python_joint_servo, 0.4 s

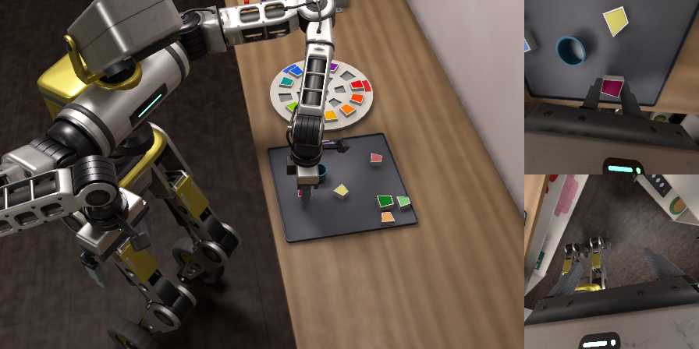R joints -4 113 35 127 -53 97 -132, 279 -291 292, 0 0 -100, 0 -100 0, 110. L joints 101 40 -117 111 -89 69 102, 401 157 51, 0 1 -100, 54 -84 -1, 33. Torso joints 373. Base. Camera 779 -609 1172, -34 52 -78, 85 52 -3
right.servo_j([-0.076, 1.979, 0.603, 2.220, -0.932, 1.696, -2.307])
right.gripper.move(0.110)
left.servo_j([1.760, 0.698, -2.034, 1.944, -1.560, 1.209, 1.783])
left.gripper.move(0.033)
torso.move(0.373)
base.move(0.000, 0.000, 0.000)

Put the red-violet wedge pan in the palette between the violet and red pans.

right.servo_j([-0.075, 1.979, 0.603, 2.222, -0.933, 1.695, -2.306])
left.servo_j([1.815, 0.818, -2.025, 2.008, -1.536, 1.259, 1.871])
left.gripper.move(0.029)
